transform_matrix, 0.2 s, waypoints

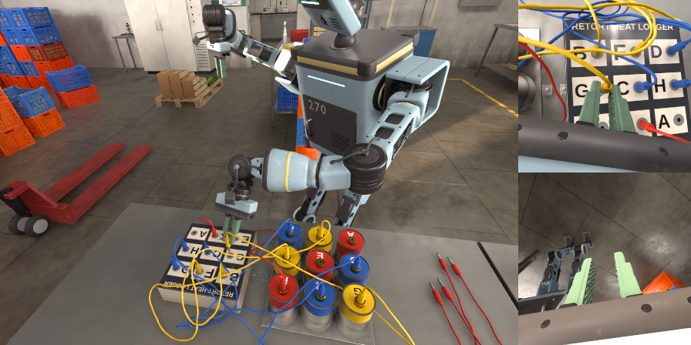R 329 -386 438, 0 0 -100, 0 -100 0, 26. L 636 155 139, 49 26 -83, 48 -88 1, 12. Base. Camera 820 614 710, -44 -68 -58, -82 57 -4
right matrix: 1.000 -0.002 0.002 0.329 -0.002 -1.000 0.003 -0.386 0.002 -0.003 -1.000 0.438; gripper: 0.026
left matrix: 0.728 0.483 0.486 0.636 0.408 -0.876 0.259 0.155 0.551 0.009 -0.835 0.139; gripper: 0.012
base: 0.000 0.000 0.000

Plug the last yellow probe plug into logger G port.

left matrix: 0.729 0.483 0.485 0.636 0.408 -0.875 0.260 0.156 0.550 0.008 -0.835 0.133; gripper: 0.000
